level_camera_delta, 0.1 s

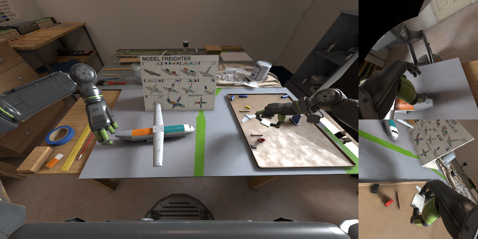R 424 463 372, 0 100 -1, -76 1 65, 22, tips 17 21 107, 17 71 108, 6 45 63, -10 42 56, -22 42 51. L -286 401 264, -1 100 -1, -43 0 90, 55, tips 15 -11 124, 23 -82 125, 6 -82 125, -10 -41 66, -22 -39 60. Base. Head 0 49. Camera 536, 0 76 65, 100 0 0

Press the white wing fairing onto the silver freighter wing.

R501489500500500500485t501507498i501493498m500499500r500500501l500500500 L500500500500500500501t500501500i500500500m500499500r500500500l501500499 B500500500
